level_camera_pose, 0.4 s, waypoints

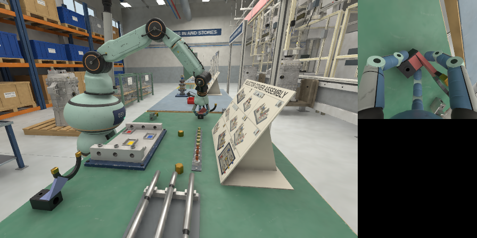R 137 285 1065, 1 89 46, 88 -23 41, 37, tips 0 -28 147, 21 12 146, -24 15 147. Base. Camera 1120, 0 29 96, 100 2 0
R534571516501589546588477541037t500500500i500500500m500500500 B500500500

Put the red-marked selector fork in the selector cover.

R534571516501589546588477541017t500519491i481489489m524485486
